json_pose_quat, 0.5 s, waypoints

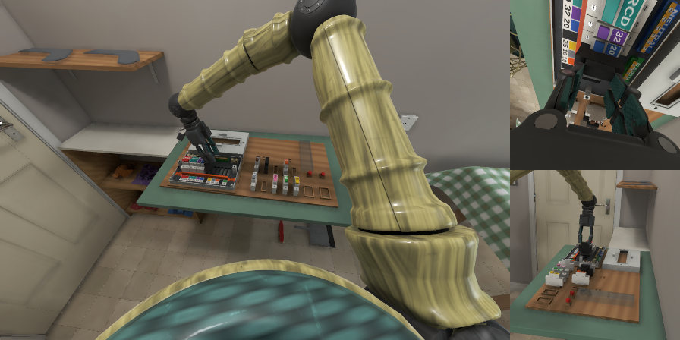R 731 56 129, -10 -27 -96, 94 -34 -1, 44. Base. Head -12 46. Camera 129 -17 627, 68 -14 -72, -21 -98 0
{"arm": {"position": [0.731, 0.056, 0.129], "rotation": [0.080, 0.811, 0.567, -0.119], "gripper": 0.044}, "base": [0.000, 0.000, 0.000], "head": [-0.209, 0.802]}

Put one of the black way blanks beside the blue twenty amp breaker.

{"arm": {"position": [0.734, 0.061, 0.119], "rotation": [0.080, 0.812, 0.567, -0.116], "gripper": 0.034}}
